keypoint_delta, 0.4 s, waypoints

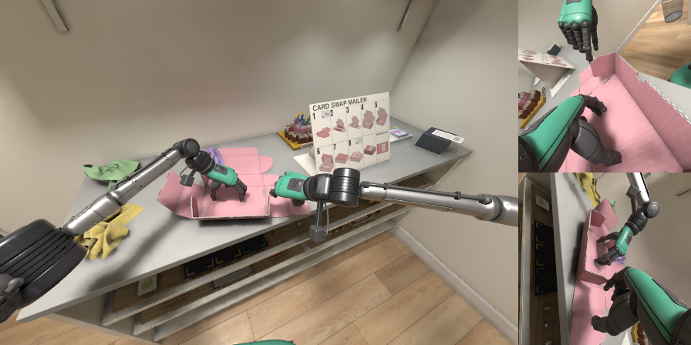R 87 415 351, 9 90 43, -91 -10 40, 34, tips 15 13 124, 15 81 126, 6 44 75, -10 40 66, -21 39 60. L -104 470 405, -5 100 2, -99 -5 -9, 78, tips 15 0 125, 24 -94 125, 6 -92 125, -10 -41 66, -22 -39 60. Base. Head -6 33. Camera 489, 1 66 75, 100 -1 0

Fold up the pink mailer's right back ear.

R516476551488511478482506485t500499500i500500500m500501500r500500500l500500499 L503516502484495494495504495t500500500i501502500m497485501r500500500l500499500 B500500500 E501500
